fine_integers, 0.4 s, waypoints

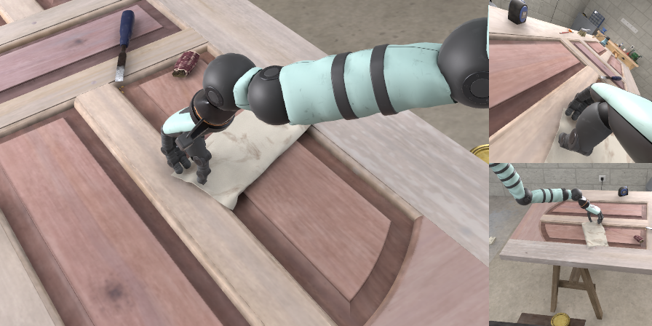R 442 295 819, -3 0 -100, 98 21 -3, 33, tips 15 23 124, 23 70 125, 5 71 125, -13 71 122, -33 72 110. Base. Camera -337 616 1563, 66 -35 -66, -54 -84 -9
44249,29545,81857,-19569,-24321,319,3258,1529,2307,12400,2259,7041,12505,500,7087,12530,-1294,7127,12154,-3326,7188,10980,0,0,0

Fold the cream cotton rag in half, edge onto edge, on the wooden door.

44245,29592,81668,-19559,-24332,310,3274,1536,2274,12405,2245,7091,12478,500,7072,12577,-1339,7116,12158,-3287,7178,10978,-30,11,0
